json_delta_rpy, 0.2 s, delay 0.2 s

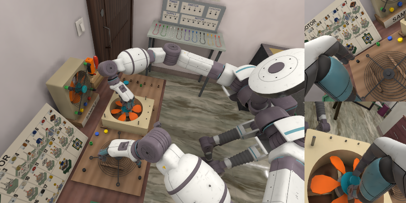R 820 -190 932, 0 0 -100, -64 77 0, 9, tips 22 37 152, 23 79 154, 9 53 90. L 863 164 1017, 0 0 -100, -94 34 0, 119, tips 22 14 152, 30 -130 154, 6 -130 154. Base. Camera 860 443 1697, -20 -64 -74, -98 17 11

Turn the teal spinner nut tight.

{"right": {"position": {"x": -0.2, "y": -0.6, "z": -0.7}, "rotation": {"roll": -0.1, "pitch": -0.1, "yaw": -21.8}, "grip": 0.00, "middle": {"middle_x": 0.0, "middle_y": 0.4, "middle_z": -2.4}}}
